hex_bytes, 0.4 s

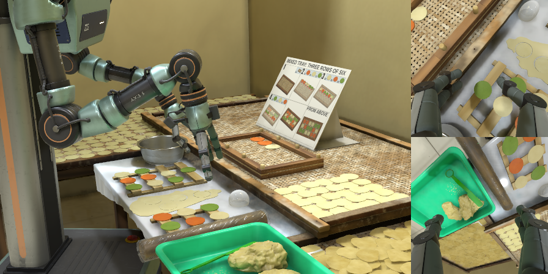R -5 425 1286, 20 98 -2, 11 0 99, 126, tips 0 -75 146, 12 74 147, -12 74 147. L -66 542 1851, 47 87 -17, -51 11 -85, 62, tips 0 40 146, 12 -39 147, -12 -39 146. Base. Camera 653, -1 27 96, 100 5 0

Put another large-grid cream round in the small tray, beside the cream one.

8047FC7FE8008008000008008008008008008008008008004FFAA983F7978088A4809800800800800800800800800800800800800
